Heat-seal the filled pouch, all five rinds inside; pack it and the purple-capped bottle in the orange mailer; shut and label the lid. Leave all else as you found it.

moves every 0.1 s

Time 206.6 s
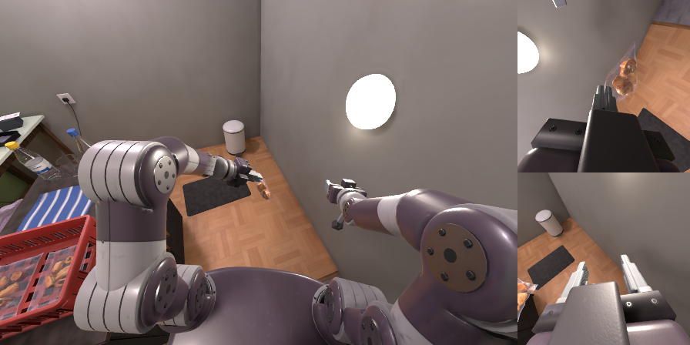C548 R572624347519558579598497479062e551537259 L502627359572562531445578472002e458544290 E505548

B503500503
B502500503
hold
B501500502
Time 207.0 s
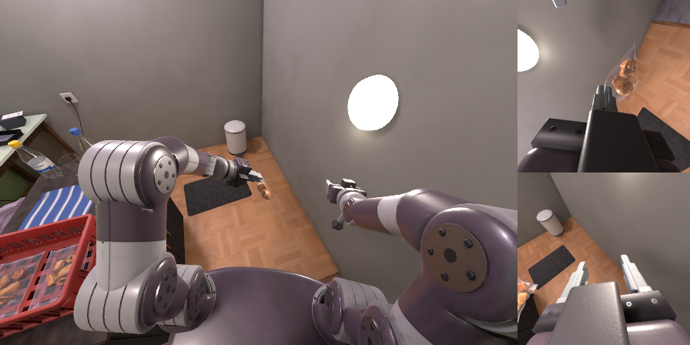C548 R572624347519558579598497479062e552537260 L502627359572562531445579472002e458544291 E505548

hold
hold
B505500506
B514501518
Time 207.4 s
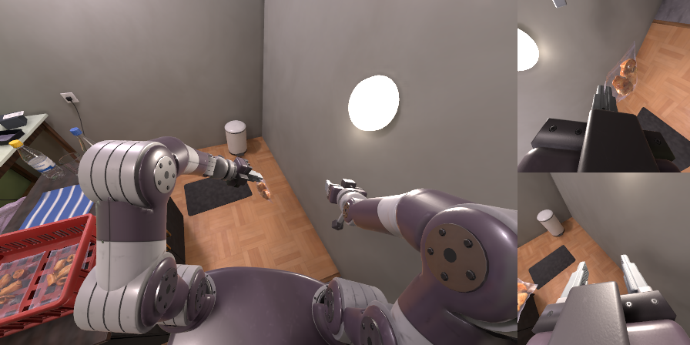C548 R572624347519558580598497479062e552537261 L502627359572562531445579472002e458544291 E505548

B526503535
B537504550
B546505561
B551506569
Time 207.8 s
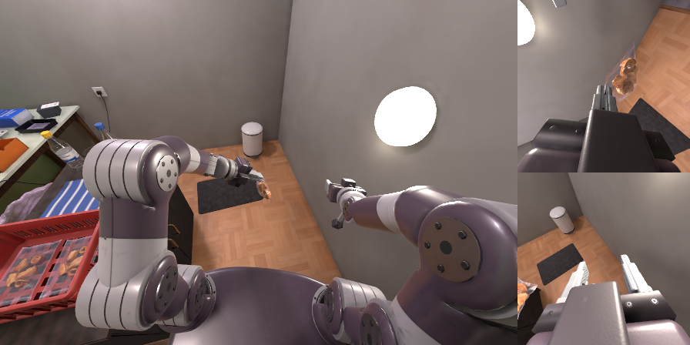C548 R572625348519558579598497479062e552537262 L503627360572562531445578472002e459545293 E505548

B552506572
B551506571
B547506564
B541505556
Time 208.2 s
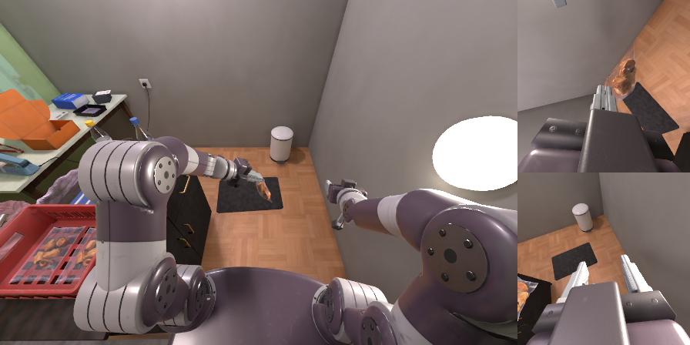C548 R572624347519558579598497479062e551537259 L502627359572562531445578472002e458544290 E505548

B531503542
B519501526
B509501510
B512500502
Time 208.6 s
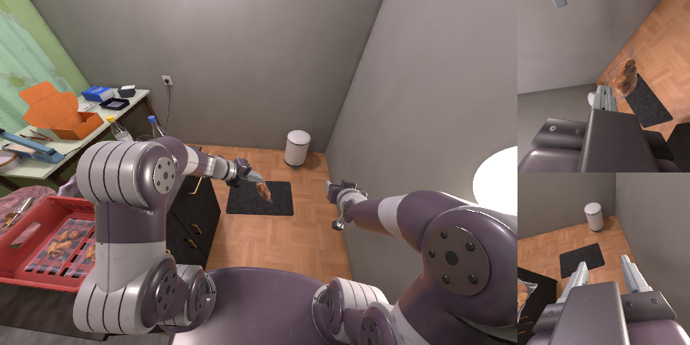C548 R572625346519558579598497479062e551537257 L502627358572562531445578472002e458544288 E505548

B526500499
B543500499
B551500500
B552500500
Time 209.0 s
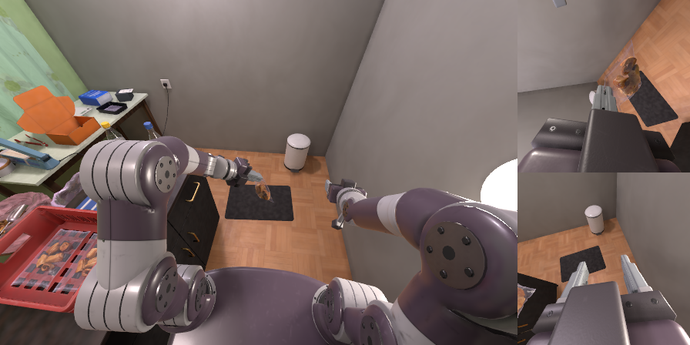C548 R572625347519558579598497479062e552537260 L502627359572562531445578472002e458545291 E505548

B545500501
B531500500
B513500500
hold
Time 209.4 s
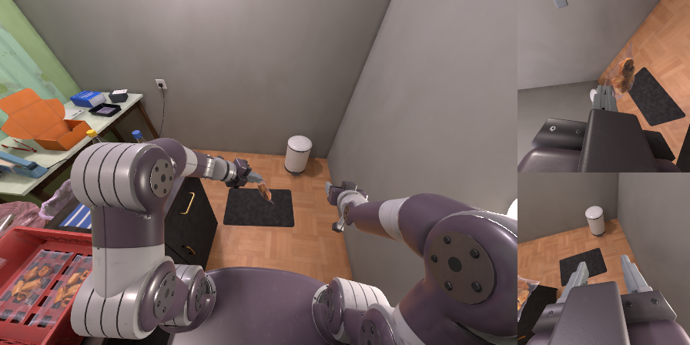C549 R571626344519559579598497479062e550537254 L502627356572562531444578472002e457544284 E505548

B499500500
B500500500
B503500500
B504500499
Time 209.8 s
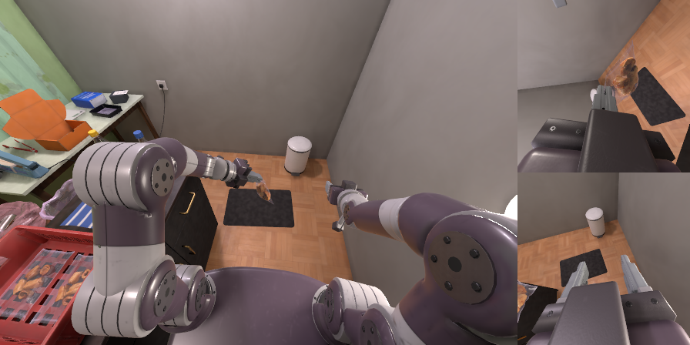C548 R572625345519558579598497479062e551537256 L502627357572562531445578472002e457544287 E505548

B506500500
B506500500
B507500500
B508500500
